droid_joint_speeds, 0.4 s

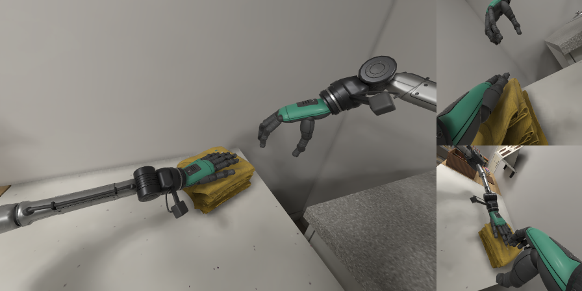R joints 107 63 -83 98 124 -65 -40, 523 -174 1044, 6 17 -98, 31 94 18, 70, tips 15 5 125, 21 89 126, 4 89 126, -13 90 122, -27 88 110. L joints 83 48 -90 107 48 -14 29, 553 -15 884, 31 -43 -85, -50 68 -53, 29, tips 56 -104 74, 27 -143 97, 5 -153 102, -18 -145 98, -40 -123 85. Torso joints 202. Base. Head -2 22. Camera 172 -3 1271, 85 -3 -53, -3 -100 1

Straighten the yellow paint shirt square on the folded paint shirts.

[0.00, 0.00, 0.00, 0.00, 0.00, 0.00, 0.00, 0.27, 0.000, 0.000, 0.000, 0.000, 0.000, 0.000, 0.000, 0.000, 0.000, 0.000, 0.000, 0.000, 0.000, 0.000, 0.000, -0.28, -0.08, 0.24, 0.10, -0.34, -0.19, 0.17, 0.70, 0.000, 0.000, 0.000, 0.000, 0.000, 0.000, 0.000, 0.000, 0.000, 0.000, 0.000, 0.000, 0.000, 0.000, 0.000, 0.000, 0.000, 0.000, 0.000, 0.00, 0.00]
